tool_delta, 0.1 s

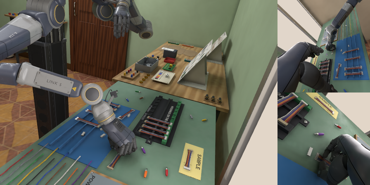R 2 494 520, 2 100 0, 93 -2 -36, 3, tips 18 33 107, 18 58 108, 6 44 67, -10 40 60, -21 40 54. L -81 172 934, 1 97 -26, -6 26 96, 96, tips 15 12 123, 21 -106 124, 4 -106 125, -13 -107 122, -28 -104 102. Base. Camera 490, 5 44 90, 99 -12 0

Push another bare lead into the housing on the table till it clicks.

R501501499501499499497t500504497i501495497m500500497r500501497l500501498 L500500500 B500500500
